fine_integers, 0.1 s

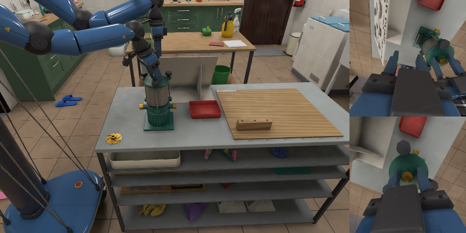R 642 159 257, 29 20 -94, 56 -83 0, 49. L 644 301 321, 0 0 -100, 15 -99 0, 48. Base. Camera 729 -718 682, -1 80 -59, 100 0 -1
64240,15913,25720,-28577,-8728,-5166,4929,64432,30138,32101,31282,2320,-25,4840,0,0,0

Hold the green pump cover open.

64273,15922,25776,-28577,-8727,-5165,929,64441,30138,32097,31281,2320,-26,4840,3,0,-1
